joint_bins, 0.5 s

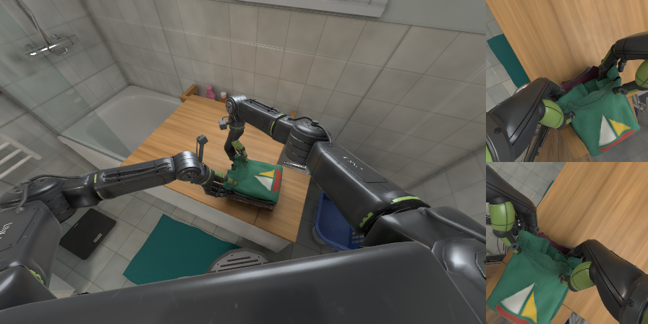R joints 69 0 -77 33 82 -93 -24, 493 -63 854, -57 -45 -69, 24 71 -66, 17, tips 15 31 125, 21 63 125, 4 63 125, -12 63 122, -28 63 109. L joints 60 34 -89 109 59 -60 149, 392 -10 855, -11 -83 -54, -33 -49 81, 16, tips 15 -31 125, 21 -63 125, 4 -62 125, -12 -61 121, -28 -64 109. Torso joints 465. Base. Head -8 55. Camera 96 -9 1423, 56 -8 -82, -14 -99 0

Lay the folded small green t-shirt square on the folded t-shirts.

129 131 130 133 129 127 129 83 128 125 128 128 132 128 128 131 128 128 133 128 128 133 128 129 127 128 132 125 124 131 89 128 131 128 128 124 128 128 120 128 128 123 128 128 123 128 128 128 128 128 128 128
